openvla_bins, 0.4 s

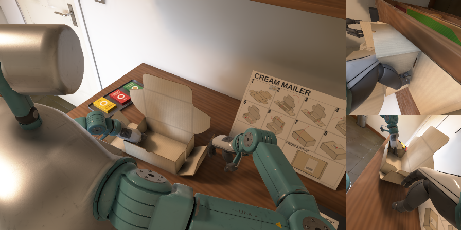R 156 154 901, -1 72 70, -55 -59 60, 58, tips 15 10 124, 21 83 126, 4 83 125. L -141 88 1137, 24 5 97, -91 -33 24, 0, tips 14 -37 124, 21 -49 124, 6 -50 124. Base. Camera 847, -3 -74 -68

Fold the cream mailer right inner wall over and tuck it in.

115 125 142 133 103 117 155 128 128 128 128 128 128 128 128 128 128 128 128 128 128 128 0 128 128 128 128 128 128 128 128 128 128 128 128
